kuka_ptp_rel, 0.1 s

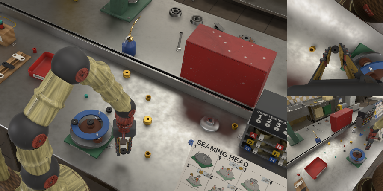R joints 2 -1 38 116 0 27 -47, 419 -13 66, 0 0 -100, -70 71 0, 27. Torso joints 268. Base. Camera -287 -689 1467, 52 44 -73, 68 -73 5

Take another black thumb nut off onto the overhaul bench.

PTP_REL {A1 0.02, A2 0.76, A3 0.67, A4 -0.24, A5 0.04, A6 -1.21, A7 4.25}
GRIP(19.1)
